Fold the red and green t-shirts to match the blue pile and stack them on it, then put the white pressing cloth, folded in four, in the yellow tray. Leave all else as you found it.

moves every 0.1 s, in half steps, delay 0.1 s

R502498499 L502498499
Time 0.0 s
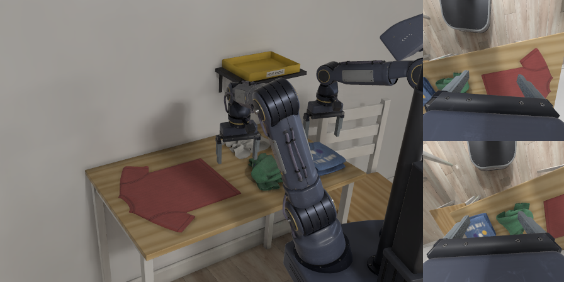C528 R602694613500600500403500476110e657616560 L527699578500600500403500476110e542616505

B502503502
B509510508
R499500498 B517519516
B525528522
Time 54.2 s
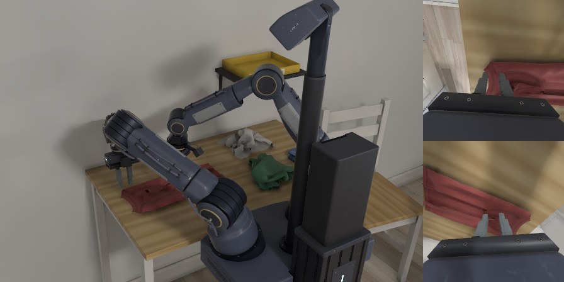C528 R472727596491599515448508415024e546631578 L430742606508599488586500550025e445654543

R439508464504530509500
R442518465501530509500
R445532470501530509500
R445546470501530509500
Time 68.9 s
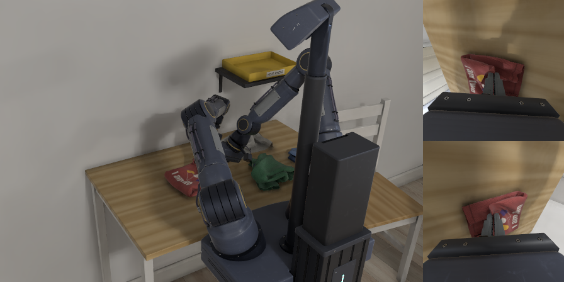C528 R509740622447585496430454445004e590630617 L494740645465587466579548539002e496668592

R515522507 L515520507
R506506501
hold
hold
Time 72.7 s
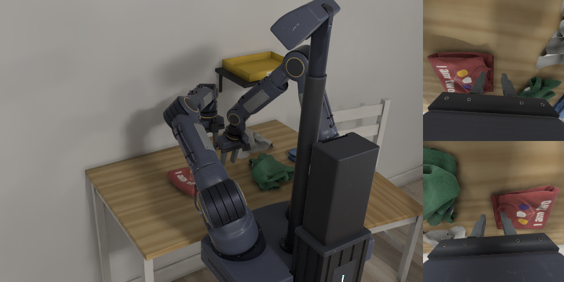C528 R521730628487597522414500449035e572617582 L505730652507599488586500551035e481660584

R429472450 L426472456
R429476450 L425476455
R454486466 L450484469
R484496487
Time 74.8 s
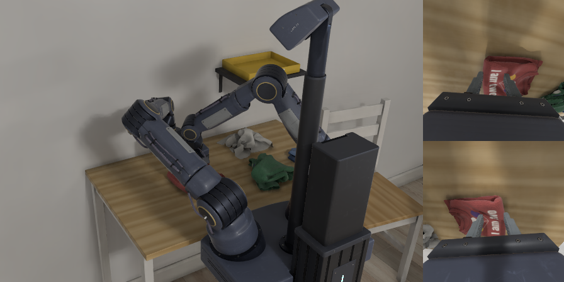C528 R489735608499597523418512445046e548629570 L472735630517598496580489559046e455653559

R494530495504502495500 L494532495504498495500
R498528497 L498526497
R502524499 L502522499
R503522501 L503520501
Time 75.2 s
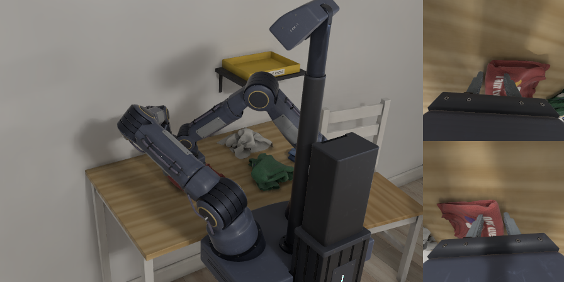C528 R487742607502597525418516446046e542634568 L470742629520598498579485559046e452656558

R503520501 L502520499
R502518499 L502518499
R502516499 L502516499
R502512499 L502512499
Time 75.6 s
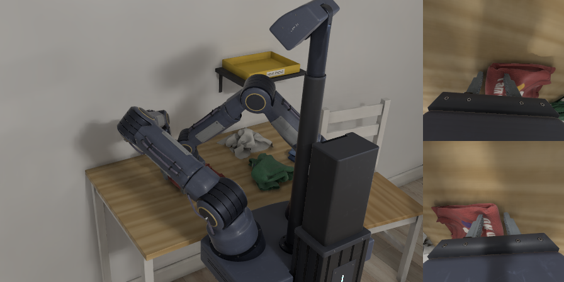C528 R487746607501597525418515445046e540636568 L470746629520598498579485559046e451658559

R503510501 L502510499
hold
hold
hold
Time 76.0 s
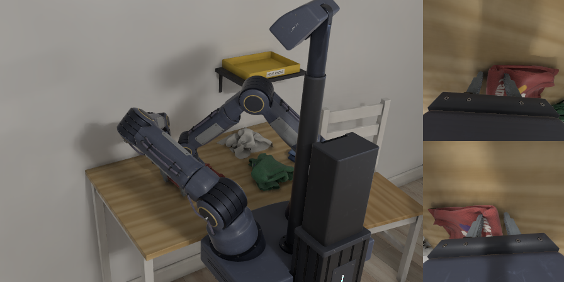C528 R487748607501597525418515445046e538637568 L470748629520598498579485559046e451659559

hold
R502500499 L503502501
R503502501 L503504501
R503504501 L504504499
R503506501 L503504498
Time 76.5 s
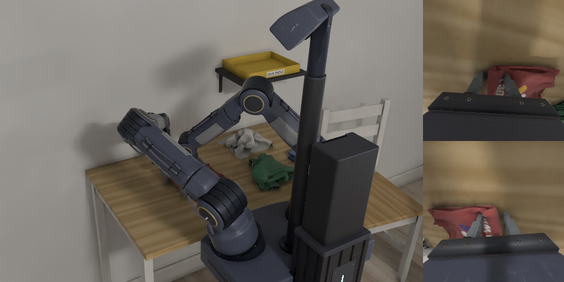C528 R487748607501597525418515445046e538637568 L470749629520598498579485559046e451660559

L503506498
R503504501 L502506499
R501504502 L503504498
L503504498
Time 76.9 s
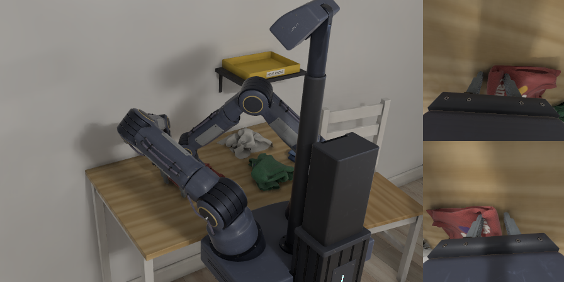C528 R488750607501597525418515446046e538638568 L471750629520598498579485559046e451660560

R503502501
R503504501
hold
L502504499
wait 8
R503504501502500499496 L502504499500502500496
R503502501 L503504501
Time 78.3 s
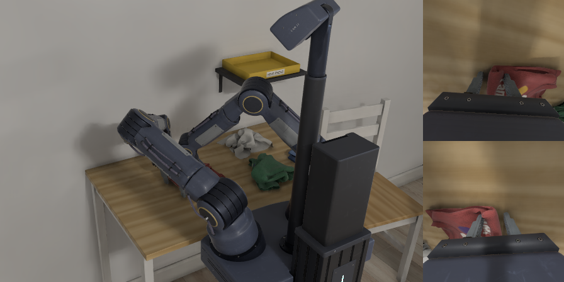C528 R487750607501597525418515445046e538638569 L471750629520598498579485560046e451660560

R504502502503500498492 L504502499501500497491
R507502503503500498500 L506502501502500496500
R507502503502500496495 L507502503504500495487
R508502504504502495500 L506502501
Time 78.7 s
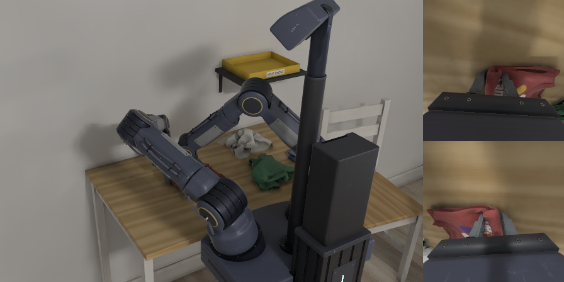C528 R488750608502596527418517446038e537639568 L471750629522598499579483559037e450661559

R507502503505502497495 L506502501503500498495
R508502504503502498500 L507500503502500496500
R508502504502500496496 L507502503502500496495
R508500504504500495500 L508502502502500496500
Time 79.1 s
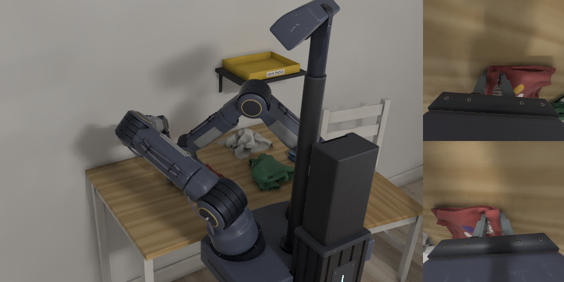C528 R488750608505596529418520447028e536639566 L472750630525597501578479559029e449661558

R508500504504502495495 L508500502502498496496
R508502504 L507502503502498496500
R508502504503500498490 L507502503502500496490
R509500503505500497490 L509500503502500496490
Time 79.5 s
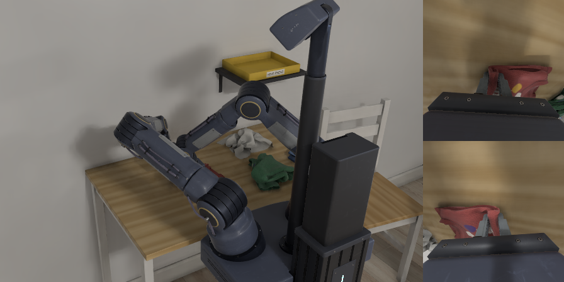C528 R489750609508595531418524448020e536640565 L473750631528596503577476559020e448662558

R509502503502502496495 L509502503502500496494
R507502503501502497495 L508502504502500499494
R506502501 L506502501502500499494
hold
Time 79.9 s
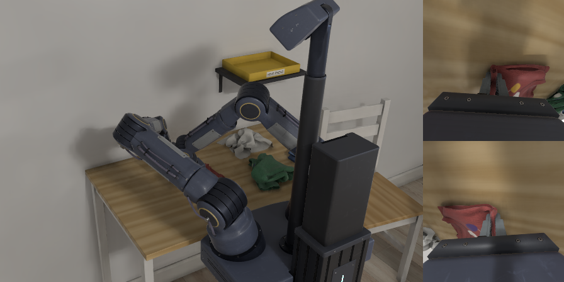C528 R490750610511594532418527449008e535641564 L474750631530595504577473558011e448663557

L502502499
hold
hold
R506500501 L503500501
R509488503 L507488503498498501500
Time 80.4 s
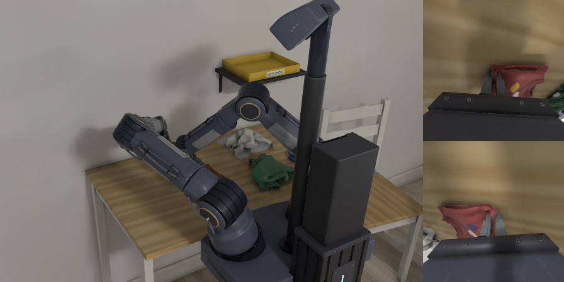C528 R490749610511594533418527449008e535641564 L474750632531595505576472558007e448663557

R512474506 L511474505
R513464508500498500500 L514462510501496502500
R516460509 L517458510
R520458511498498501500 L520458511498498501500
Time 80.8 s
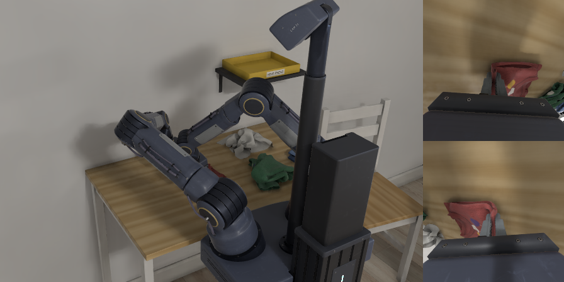C528 R492744611510594532419527448007e538638565 L476744633530595505575473560007e449660557

R522456514 L522456514497500502500
R524454517498500504500 L527454518498500504500
R528452519498500504500 L531452520498500504500
R534452520498500504500 L534452520498502504500
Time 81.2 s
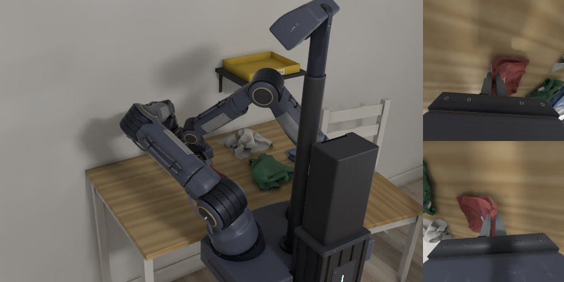C528 R497735614508595531419524447007e545631567 L480735636528596504576476561007e453656559

R534452520497500502500 L532452522498502504500
R534450520497498502500 L532450522498500504500
R534448520498498504500 L534448520496500505500
R534446520498496504500 L535446519496498505500
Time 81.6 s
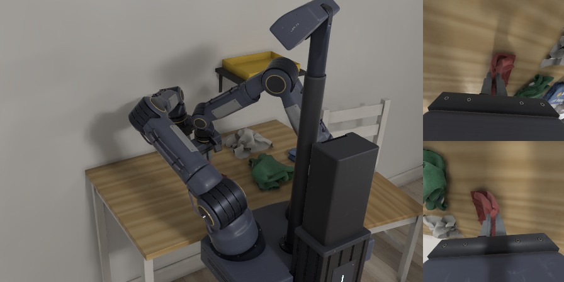C528 R503724619506596529419521446007e555624570 L487724641525597502577479561007e459653564

R534444520498494504500 L535444519496496505500
R536444521496494505500 L533442519496494505500
R534444520496494505500 L531444517496494505500
R533452519496492505500 L527452515496494505500
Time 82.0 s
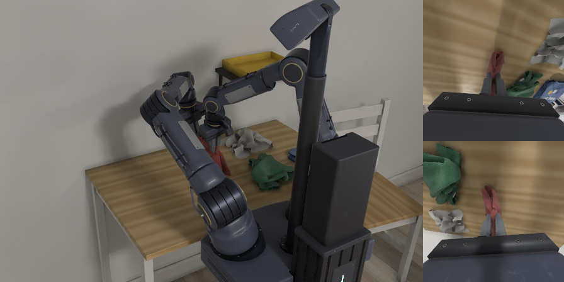C528 R511713624501596527420517442007e568617574 L494713645521598499576484563007e467649568

R531458517498490504500 L521458510498494504500
R529472517498486501500 L512472504498486501500
R526478516500478500500 L507478500498478501500
R523482516500474500500 L506482498498474501500
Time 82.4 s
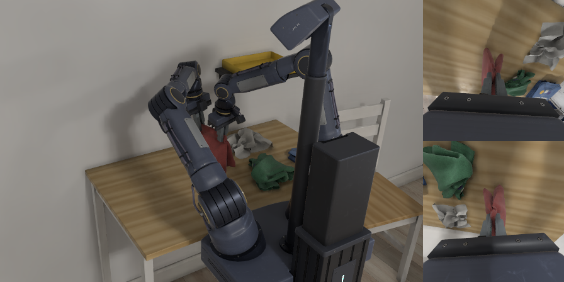C528 R517705628496597525426514434007e579614577 L497705648520598499570486570007e472647571

R524484513500474500500 L507484495500474500500
R522486514500472500500 L507486493500472500500
R522486514500472500500 L507486493500472500500
R521488512500474500500 L509488492500474500500
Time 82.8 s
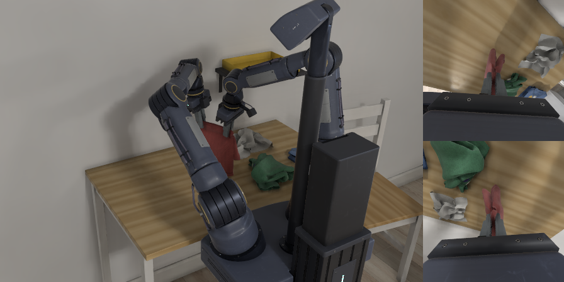C528 R521702632491597524441514421007e587613580 L499702647519598503555487582007e473644569

R520490511500474500500 L509490489500474500500
R518490512500472500500 L508490487500472500500
R518490512500472500500 L508490487500472500500
R518492512500474500500 L508490487500472500500
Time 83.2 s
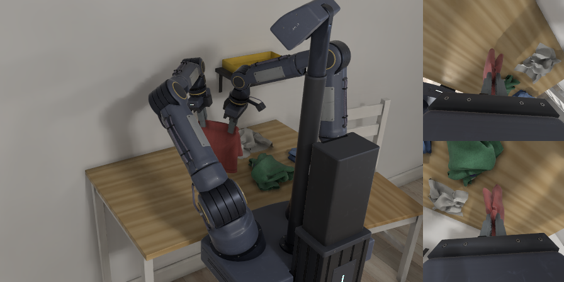C528 R525700634487597521457514411007e593613582 L500700645518598506538487592007e474640565

R518492512500474500500 L509492489500472500500
R518494512500472500500 L509494489500474500500
R516494513500472500500 L509494489500474500500
R516496513500474500500 L510494490500474500500
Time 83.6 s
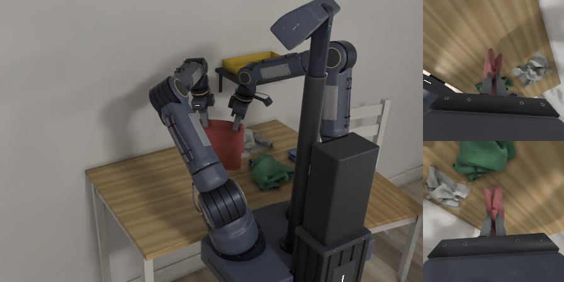C528 R529699637483597518476514404007e598613584 L502699643516598510519487597007e475636561

R515496511502474499500 L510496490503474501500
R514496513503474501500 L509496492503472501500
R513494515501474502500 L512496492502472499500
R514496517500474500500 L513496494500472500500
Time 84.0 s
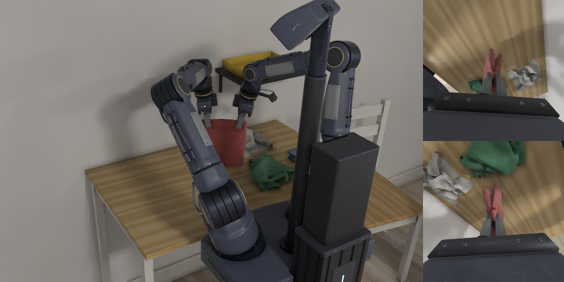C528 R532698641479597516495515401007e602613586 L504698641514598514499486599007e476633558

R511498516502472499500 L513498494501474502500
R510498515503472501500 L513496491503474501500
R509496516501474502500 L513496491502474499500
R510496518501474502500 L514496493500472500500
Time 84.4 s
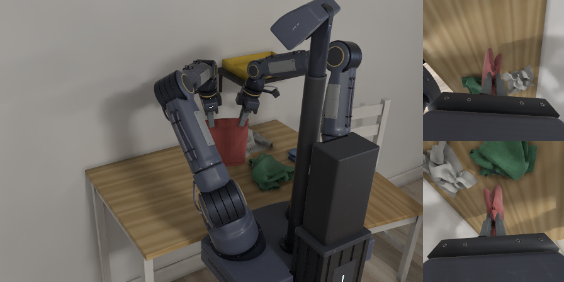C528 R534698644477597512513516402007e603614588 L507698640511598517482485597007e479630555

R508498519502474499500 L515496494501472502500
R508498519502474499500 L517498493503472501500
R505498518503472501500 L517498493502474499500e509494496
R506498520501472502500 L517498493500474500500e509496499
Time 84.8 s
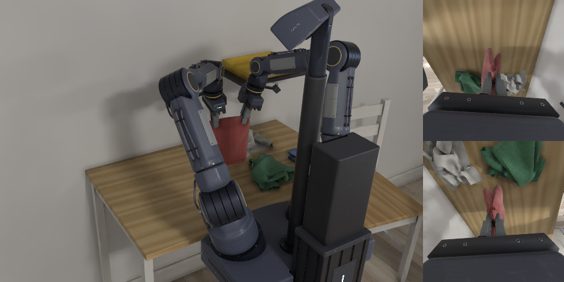C528 R536697649475596508534516407007e603615591 L510697639507598520460484590007e482627554

R505498518501476502500 L515498494501474502500
R504498509500486500500 L511498495501484502500
R503498501502494499500 L504498495502494499500
hold
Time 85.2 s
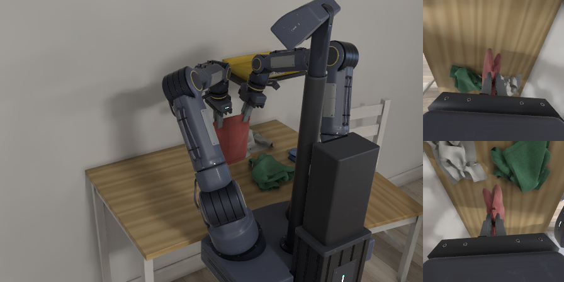C528 R537697652474596504546517413007e602616594 L513697638503598521448483584007e484626553

hold
hold
hold
hold
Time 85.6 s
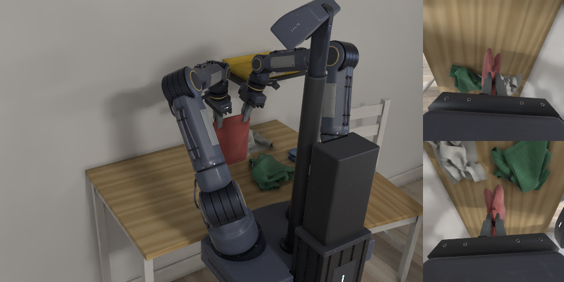C528 R537697652474596505546517413007e603616594 L513697638504598522448483584007e484626553

hold
hold
hold
hold
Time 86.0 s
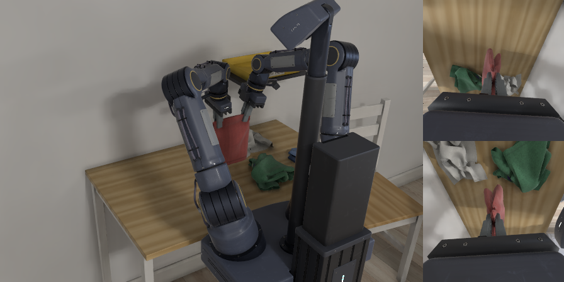C528 R537697652474596505546517413007e603616594 L513697638504598522448483584007e484626553

hold
hold
hold
hold
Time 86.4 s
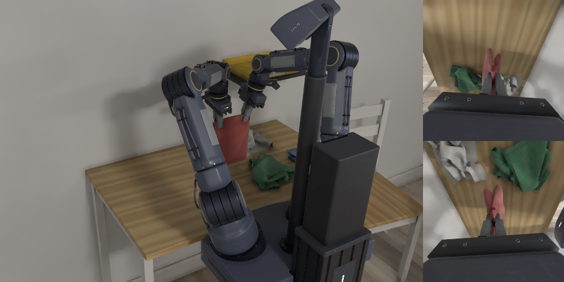C528 R537697652474596505546517413007e603616594 L513697638504598522448483584007e484626553

hold
B497494500
B493484501
B488473501
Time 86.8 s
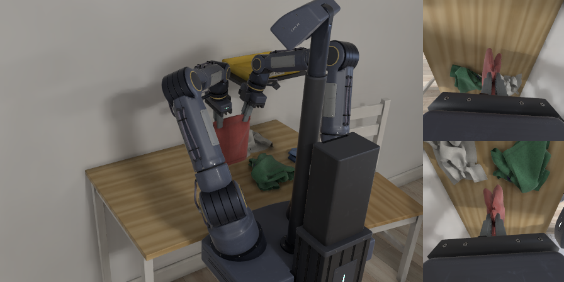C528 R538697652474596505546517413007e603616594 L514697638504598522448484584007e485626553

L504498499 B484463501
B480456501
B477448502
B475444502
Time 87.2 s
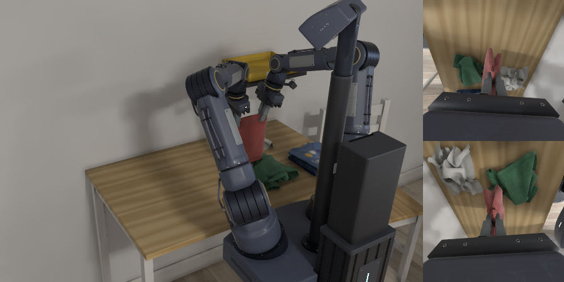C528 R556697654474596505547517413007e620616596 L532697640504598522448483584007e501625554

B473439502
B474440502
B475442502
B476446502
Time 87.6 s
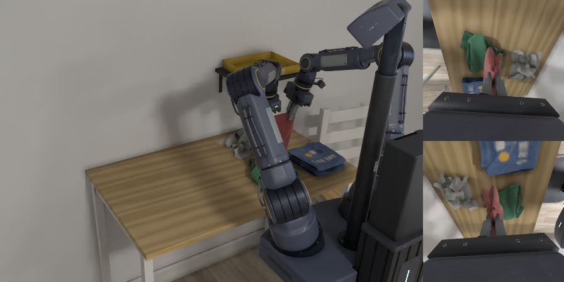C528 R584697657473596505547517414007e646616599 L560697643504598522447483583007e528626557

B478452501
R495498496 B481458501
B486468501
B491479501
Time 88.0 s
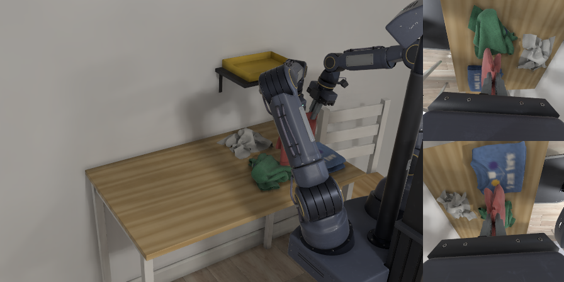C528 R603697659473596505547517414007e669616602 L579697645503598522447483583007e551626559

B496490500
hold
hold
hold
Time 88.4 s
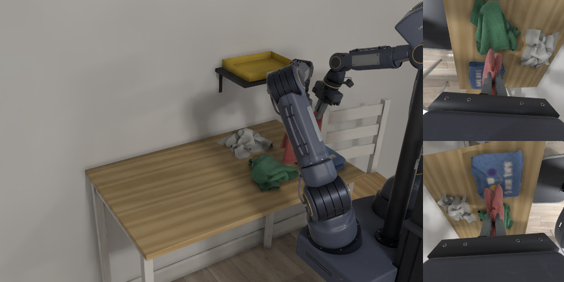C528 R608697660473596505548517414007e675616603 L584697645503598522447483583007e557626560

hold
R501498497 L501498497
hold
hold
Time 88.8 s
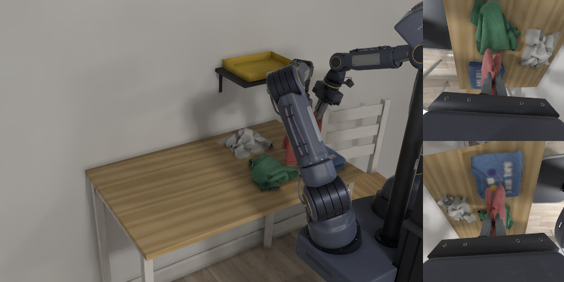C528 R608697660473596505548517414007e675616602 L584697645503598522447483583007e557626560

hold
hold
hold
hold
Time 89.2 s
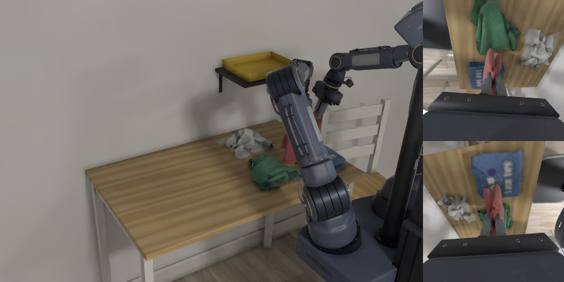C528 R608697660473596505548517414007e675616602 L584697645503598522447483583007e557626560

hold
hold
hold
hold
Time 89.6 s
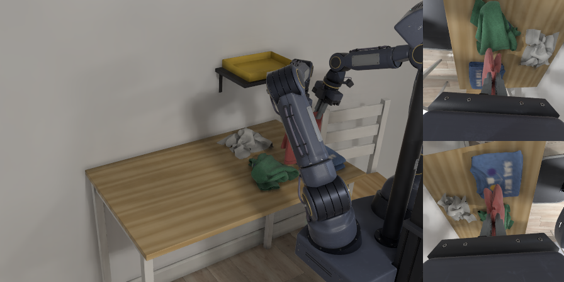C528 R608697660473596505548517414007e675616602 L584697645503598522447483583007e557626560

hold
hold
hold
hold
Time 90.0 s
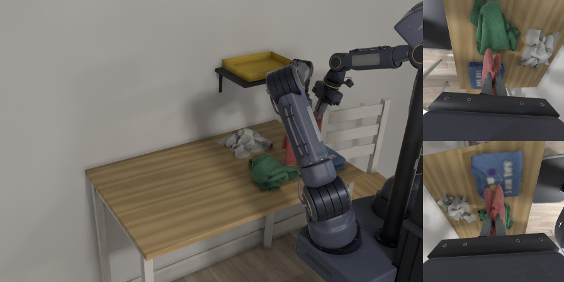C528 R608697660473596505548517414007e675616602 L584697645503598522447483583007e557626560

hold
hold
hold
hold
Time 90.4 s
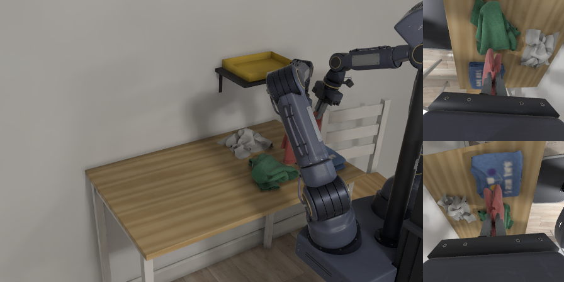C528 R608697660473596505548517414007e675616602 L584697645503598522447483583007e557626560

hold
hold
R509494516503500501500 L510494518503500501500
R518490534504500502500 L519490535504500502500
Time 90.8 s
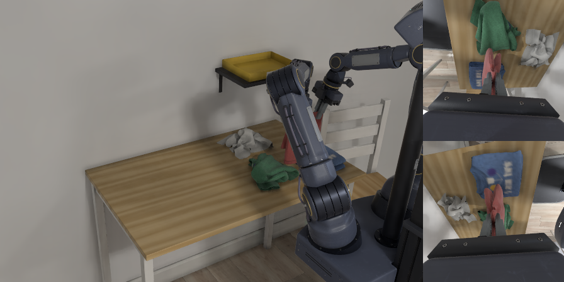C528 R608697660473596505548518414007e675616602 L584697646503598522447483583007e557626560

R521490541504502502500 L522490543504500502500
R518490541504502502500 L520490542504498502500
R516490540504500502500 L517492539505498504500
R515492539504500502500 L515492539505500504500
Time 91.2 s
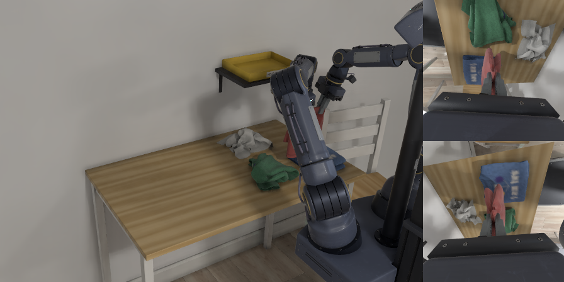C528 R612695669472596508546521414007e675617604 L589695655502597524447480582007e561628567

R512494538504502502500 L513494540505500504500
R509496538504502502500 L510496539504500502500
R509496538505502504500 L509496538504500502500
R506496537505500504500 L506496537507500503500
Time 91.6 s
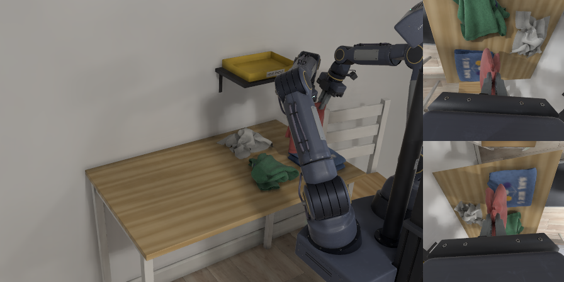C528 R615694678470595510545523414007e674618608 L591694664500596527448477582007e565632573

R503498539506500501500 L506498540507500503500
R500500542506500501500 L501500543504498502500
R499502544504502502500 L496502544504498502500
R497502541505502504500 L497502541507500503500
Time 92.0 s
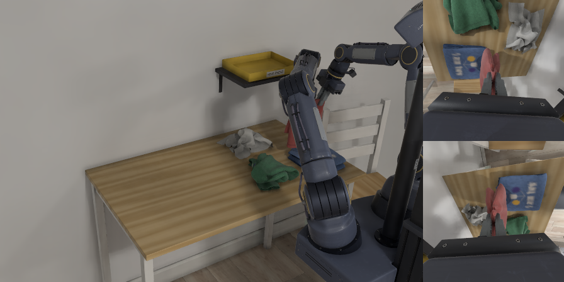C528 R615695687469594514544527414007e672620612 L592694674498595530448473581007e570637580

R497504531 L498504533507500503500
R498504521506500501500 L499506523504498502500
R500512507506500501500 L500512507504498502500
R504520495504500502500 L503522493
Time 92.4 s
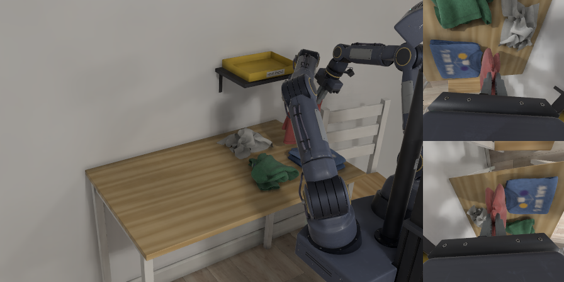C528 R615696694468593517543530415007e670623616 L592696680496594533448470580007e573642585

R507528483 L506526484504500502500
R510532479504500502500 L508530480
R511528478 L510530479504498502500
R511522478504502502500 L511524478506498501500
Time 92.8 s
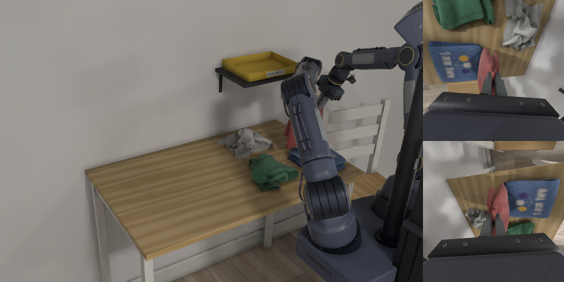C528 R617703691466592519542532415007e671622615 L593702678495594534449468580007e572640583

R511520478504502502500 L513520476506500501500
R513520476504500502500 L512518475504500502500
R513516476504500502500 L512518475504498502500
R513518474504500502500 L513518474504498502500
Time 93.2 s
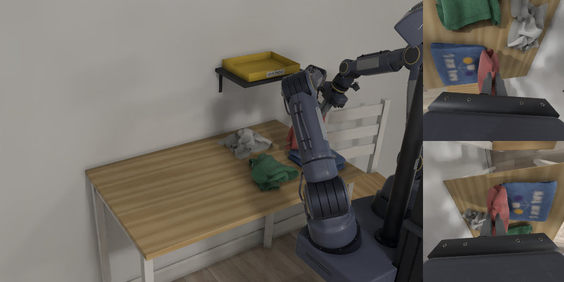C528 R619707687465591521541535416007e675621613 L596707673493592537449464578007e571636580

R512518472506500501500 L513518474504500502500
R514520471506502501500 L515520473504500502500
R514522471505502504500 L514522471504498502500
R517524471505500504500 L516524470507498503500
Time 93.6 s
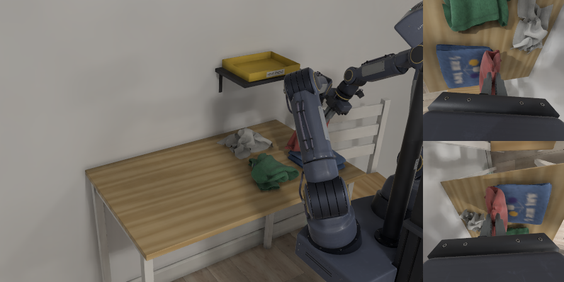C528 R622712681464590525539539417007e678619609 L599712668491591540449461577007e573633577

R517524471504500502500 L516526470507500503500
R514526468504502502500 L514526468505500504500
R514528468507502503500 L516526470505498504500
R517528469507500503500 L516530470504498502500
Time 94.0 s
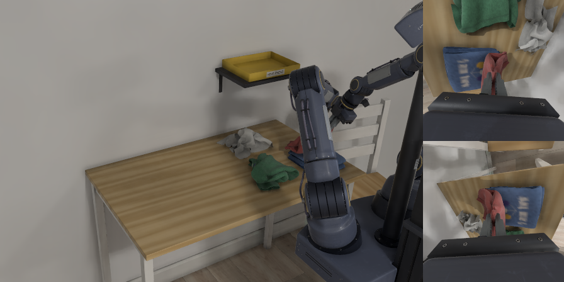C528 R626718675462588528538542417007e682618607 L602718662489589543449457575007e575630574

R516528470505500504500 L516528470504500502500
R515528473505502504500 L514528471507500503500
R515528473507502503500 L514528471507498503500
R513524474 L513526474505498504500e522498500
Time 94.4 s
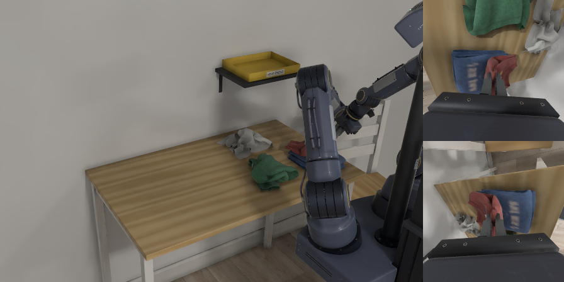C528 R629724670460586532536546419007e685618606 L606724656487587547450453573007e580628573

R512526475504500502500 L515526475505500504500e523500501
R510526476505500504500 L513526476507500503500e530498498
R513526476507502503500 L511526478e535498498
R511524478507502503500 L510526476504498502500e535500498
